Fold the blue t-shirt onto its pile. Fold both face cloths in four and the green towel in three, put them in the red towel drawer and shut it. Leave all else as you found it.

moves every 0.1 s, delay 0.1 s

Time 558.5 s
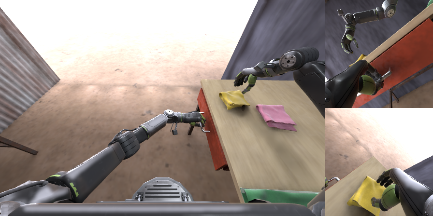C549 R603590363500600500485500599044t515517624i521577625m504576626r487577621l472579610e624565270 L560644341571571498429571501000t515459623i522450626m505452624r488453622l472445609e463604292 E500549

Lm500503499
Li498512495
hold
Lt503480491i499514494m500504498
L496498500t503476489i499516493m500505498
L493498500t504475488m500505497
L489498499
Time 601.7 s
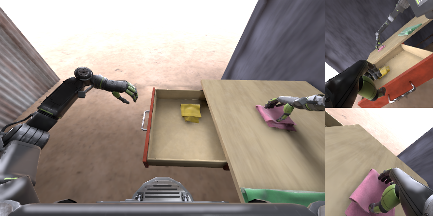C549 R648613340500600500502500600075t515502624i521592625m504592625r488592622l473590609e634555243 L458599349543590499410543503031t515476624i521430625m504430625r488430621l472428610e392582286 E500549

R499504499r500500499
R499504499
Rt501500499r499500499
R499504499i501501500
Rt502500500
R499504499m500501501r500500501
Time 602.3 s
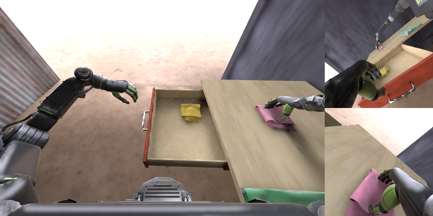C549 R648613340500600501502499600075t515501624i521592625m504592625r487592621l473590609e634555243 L458599349543590499410543503031t515476624i521430625m504430625r488430621l472428610e392582286 E500549

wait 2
Rt501507500i500495500m500495500r500495500l499496500
R499505499l499496500
Ri500495500m500495500r500495500l499498500
Rt500507500i500494500m500495500r500495500
Ri500494500m500495500r500495500
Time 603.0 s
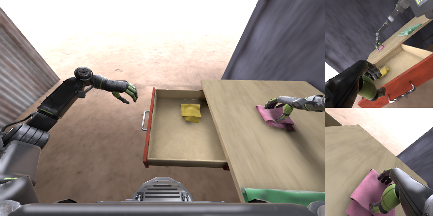C549 R648613340500600501502499600068t515505624i521588625m504588625r487587622l473583611e634555243 L458599349543590499410543503031t515476624i521430625m504430625r488430621l472428610e392582286 E500549

R499505498t500507500i500494500m500495500r500495500l499506498
Rt500507500i500494500m500495500r500495500l499508498
Ri500494500m500495500r500495500
Rt501506500m500495500r500495500
Rt501506500i500495500m500495500r500495500
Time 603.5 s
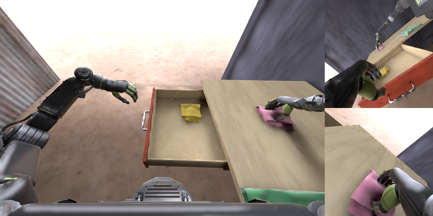C549 R648613340500600501502499600057t514509624i521582625m504582625r487581622l472590609e634555243 L458599349543590499410543503031t515476624i521430625m504430625r488430621l472428610e392582286 E500549

Rt501506500i500495500m500496500r500495500
Ri500495500m500496500r500495500
Rt500500501i500495500m500496500r500495500
Rm500496501r500495500
Ri500496500m500496500r500494500
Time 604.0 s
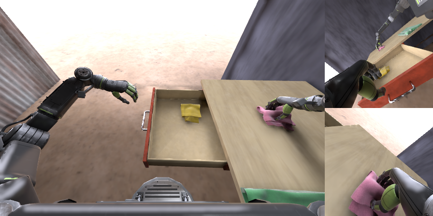C549 R648613340500600501502499600050t515511624i521577625m504576625r487574622l472591609e634555244 L458599349543590499410543503031t515476624i521430625m504430625r488430621l472428610e392582286 E500549

Ri500496500m500496500r500494500
Ri500496500m500495500r500494500
Ri500496500r500494500
Ri500496500m500496501r500494499
Ri500496500m500496500r500494499
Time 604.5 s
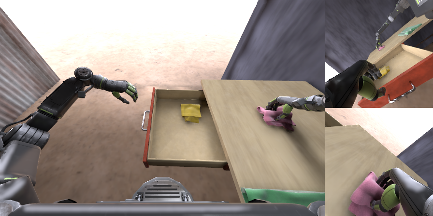C549 R648613340500600501502499600045t514511625i521572625m504570625r487566622l472591609e634555244 L458599349543590499410543503031t515476624i521430625m504430625r488430621l472428610e392582286 E500549

Ri500501500m500495500r500494500
R500505497m500495500r500495500
Rm500496500r500494500
Rm500495500r500494499
Rm500495500r500494499l501500500
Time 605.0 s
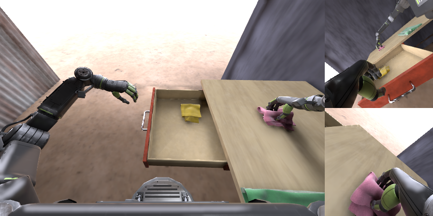C549 R648613340500600501502499600042t514511625i520571625m504565625r487559622l472591609e634555244 L458599349543590499410543503031t515476624i521430625m504430625r488430621l472428610e392582286 E500549

Rm500495500r500494499
Rm500494500r500494500
Rm500494500r500494500
Rt501504500i501501501m500499500r500502500
Rt501517498i500494499m500496498r500508499
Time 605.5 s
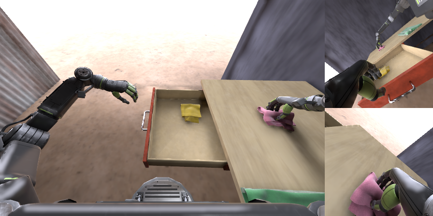C549 R648613340500600501502499600039t514511625i520571625m504560626r487553622l472590609e634555244 L458599349543590499410543503031t515476624i521430625m504430625r488430621l472428610e392582286 E500549

Rt503530494i500488497m501493496r500507499l501499500
Rt503538489i500483495m501489495r500504500l501498501
Rt503532490i500485496m501489496r500499500
Ri500488497m500488497r500497500l500498501
Rt503526491i499488497m500487497l500499500
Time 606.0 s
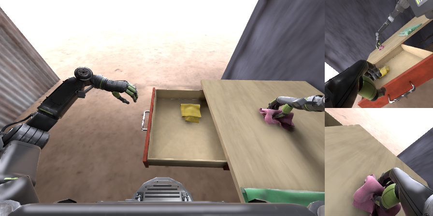C549 R648614340500600500502500600017t515528623i521561623m505559625r487558621l472589609e634555243 L458599349543590499410543503031t515476624i521430625m504430625r488430621l472428610e392582286 E500549

Rt503528490i499487496m500486496r500496500
Rt504529489i499486495m501486495r500496500l501501500
Rt504530489i500486495m501485495r500495500
Ri500486495
Rt504531488i500486495m501485494r500496499
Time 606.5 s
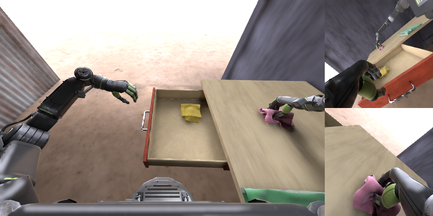C549 R648613340500600501502499600016t515527623i520559624m504556626r487555622l472588610e634555243 L458599349543590499410543503031t515476624i521430625m504430625r488430621l472428610e392582286 E500549

Rt504533488i500485495m501485494r501496499
hold
Ri499485494m501484494r500496499l501500500
Rt504534487i498484494r500495499
Rm503484494
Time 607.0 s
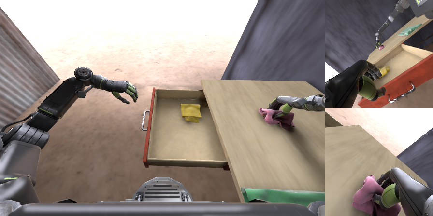C549 R648613340500600501502499600014t514526624i519558625m501553627r487551622l472589609e634555243 L458599349543590499410543503031t515476624i521430625m504430625r488430621l472428610e392582286 E500549

Ri500484494
Rt505536486i500483493r501497499
R501505497m505485493r501496499
hold
hold
Rr500497499
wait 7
R501498498
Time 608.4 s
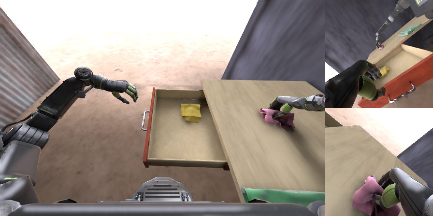C549 R648613340500600501502499600014t514526624i519557625m501553627r487550623l472588609e634555243 L458599349543590499410543503031t515476624i521430625m504430625r488430621l472428610e392582286 E500549

R501495497
R500489497499501500500
R499481497m504485493
R495475497t504537486
R490473496m502484492
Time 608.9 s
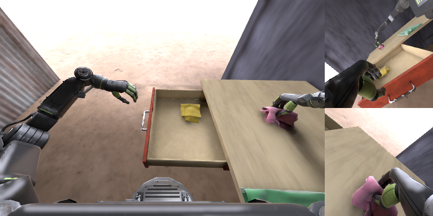C549 R646605339500600500503500600014t517526625i519555624m508553628r487549623l472588609e634554242 L458599349543590499410543503031t515476624i521430625m504430625r488430621l472428610e391582286 E500549

R484475493499500500500t502537485
R480478491
R477481490i501484494
R475483489
R473485489t503538485i501483493
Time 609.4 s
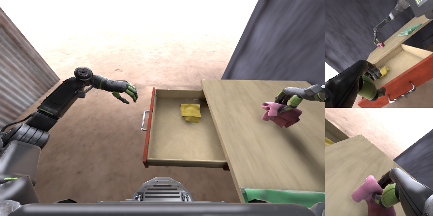C549 R636595335500600499502501600014t516526625i519556625m503553628r487549622l472588609e634551236 L458599349543590499410543503031t515476624i521430625m504430625r488430621l472428610e391582286 E500549

R473487489
R471490491
R470493491
R469496492
R469498493
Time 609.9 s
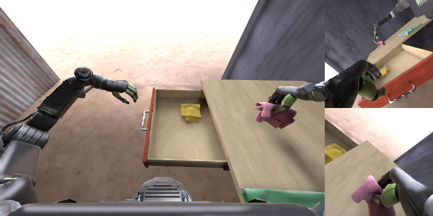C549 R619591330500600499502501600014t516526625i519556625m503553628r487549622l472588609e634549232 L458599349543590499410543503031t515476624i521430625m504430625r488430621l472428610e392582286 E500549

R469499493
R469499493
R468499492
R468499492
R468498493
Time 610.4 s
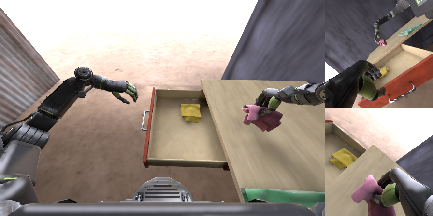C549 R602591326500600499503501600014t516526625i519556625m503553628r487549622l472588609e634549233 L458599349543590499410543503031t515476624i521430625m504430625r488430621l472428610e392582286 E500549

R468498493
R469499493
R469499493
R469499493
R469499493
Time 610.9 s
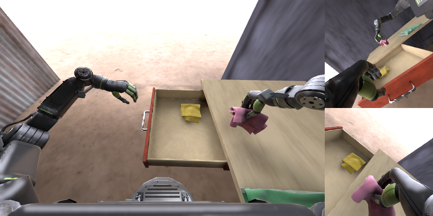C549 R585591323500600499503501600014t516526625i519556625m503553628r487549622l472588609e634552240 L458599349543590499410543503031t515476624i521430625m504430625r488430621l472428610e392582286 E500549

R469500493
R469501492
R470503492
R471506492e495506525
R471509491
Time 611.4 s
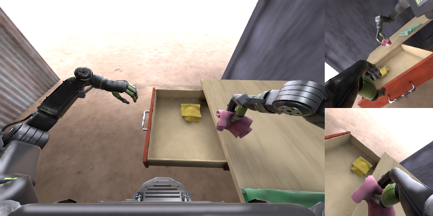C549 R570593319500600499503501600014t516526625i519556625m503553628r487549622l472588609e632556252 L458599349543590499410543503031t515476624i521430625m504430625r488430621l472428610e392582286 E500549

R471509491
R475508493
R486504496
hold
hold
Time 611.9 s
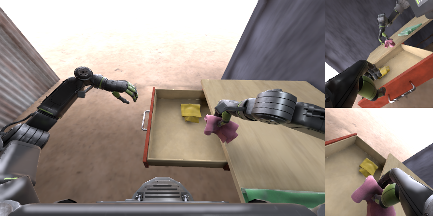C549 R561597317500600499503501600014t516526625i519556625m503553628r487549622l472588609e629560261 L458599349543590499410543503031t515476624i521430625m504430625r488430621l472428610e392582286 E500549

hold
R500499500
hold
hold
hold
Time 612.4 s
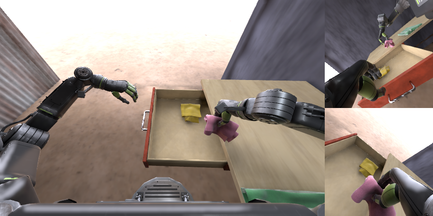C549 R561597317500600499502501600014t516526625i519556625m503553628r487549622l472588609e629560261 L458599349543590499410543503031t515476624i521430625m504430625r488430621l472428610e392582286 E500549

hold
hold
hold
hold
hold
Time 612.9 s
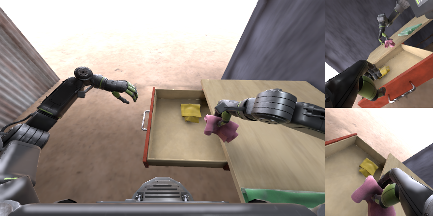C549 R561597317500600499502501600014t516526625i519556625m503553628r487549622l472588609e629560262 L458599349543590499410543503031t515476624i521430625m504430625r488430621l472428610e392582286 E500549

R497500500499500500500
R493502500497500500500
R489503502496500500500
R486504503495500500500
R483505503494500500500
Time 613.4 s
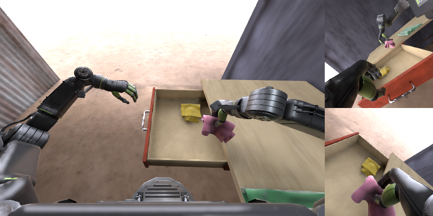C549 R555599318499600492502508600014t516526625i519556625m503553628r487548622l472588609e626562269 L458599349543590499410543503031t515476624i521430625m504430625r488430621l472428610e392582286 E500549

R482507503493500499500
R483509502493500499500
R485511500493500500500t503539484
R489514497494500501500
R494516494495501500500
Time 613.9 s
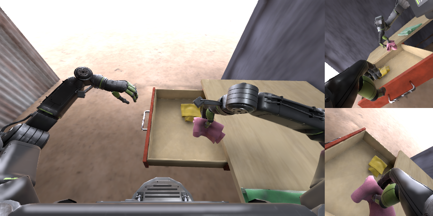C549 R548605318500598481502519598013t516525625i519555625m503552627r487548622l472588609e619566279 L458599349543590499410543503031t515476624i521430625m504430625r488430621l472428610e392582285 E500549

R497518492495501500500
R498519491494500500500
R499519491494500500500
R499520491495500501500
R499520492495500501500
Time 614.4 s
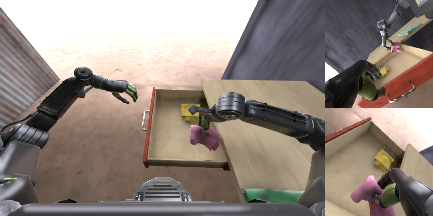C549 R547615314499596471502529596013t516525625i519555624m503552627r487548622l472588609e618571279 L458599349543590499410543503031t515476624i521430625m504430625r488430621l472428610e392582285 E500549

R499520492495500500500
R499520493495500500500
R500520494
R501520496498500500500
R501520497498500500500
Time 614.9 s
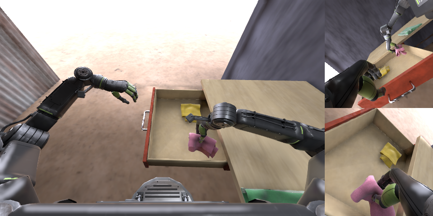C549 R547628310499593464502536593013t517525625i519555624m503552627r487548622l472588609e618576277 L458599349543590499410543503031t515476624i521430625m504430625r488430621l472428610e392582286 E500549

R501520500
R502520503
R502517506503501500500e500503498
R502515509507500500500
R502514512508500500500
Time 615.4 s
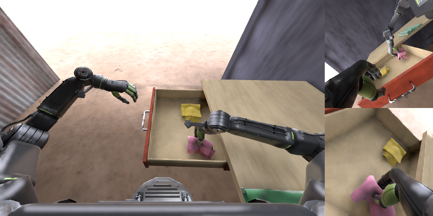C549 R548639314500595470502530595013t517525625i519555624m503552627r487548622l472588609e618579276 L458599349543590499410543503031t515476624i521430625m504430625r488430621l472428610e392582286 E500549

R502513513509500500500
R502511515512501500500i500484493
R502510515514501500500
R502508513513500500500i501483493
R502506511511500500500
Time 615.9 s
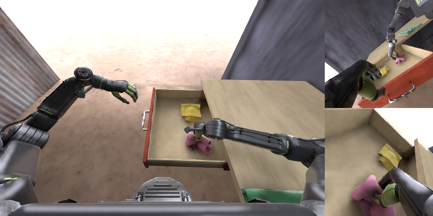C549 R549645323500600491502509600013t516527625i517556625m503553628r487548622l472588609e618583273 L458599349543590499410543503031t515476624i521430625m504430625r488430621l472428610e392582286 E500549

R501504508509500500500
R501503505507500500500
R501502503
Ri503481492
hold
